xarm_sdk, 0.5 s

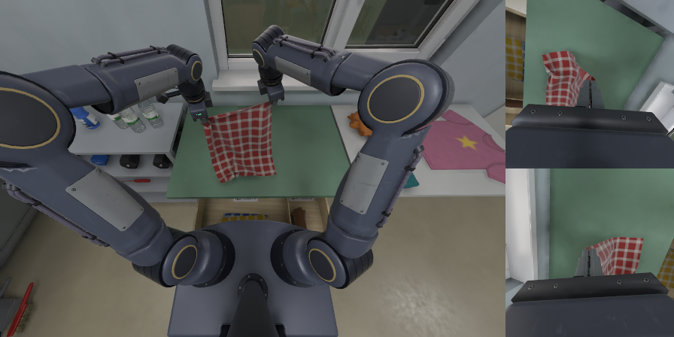R 570 -78 1059, 31 -17 -94, -93 -24 -26, 2. L 501 180 1035, 20 6 -98, 94 25 21, 2. Base. Head 0 60. Camera 39 0 1481, 50 0 -87, 0 -100 0
right.set_servo_cartesian([569.5, -78.3, 1059.3, -164.3, -13.4, -79.1])
right.set_gripper_position(15)
left.set_servo_cartesian([500.6, 180.1, 1034.7, 167.7, -0.3, 104.8])
left.set_gripper_position(16)
base.move(0.0, 0.0, 0.0)
head.move(0.0, 60.2)

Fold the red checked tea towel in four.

right.set_servo_cartesian([627.6, -62.7, 999.4, -160.6, -13.1, -80.0])
right.set_gripper_position(0)
left.set_servo_cartesian([559.7, 196.1, 974.8, 163.7, -0.1, 105.1])
left.set_gripper_position(0)
base.move(-0.2, 0.0, 0.0)
